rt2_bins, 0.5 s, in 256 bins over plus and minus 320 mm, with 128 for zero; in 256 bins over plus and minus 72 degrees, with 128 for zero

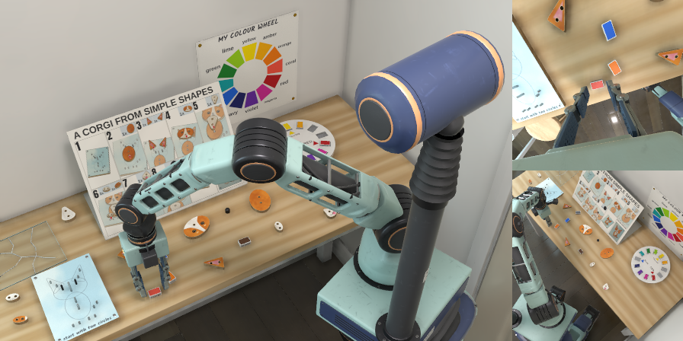R 461 323 44, 0 0 -100, -43 -90 0, 42. Base. Camera -346 835 1314, 48 -53 -70, -76 -65 -2

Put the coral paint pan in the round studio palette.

0 129 128 122 129 129 128 208 128 128 128
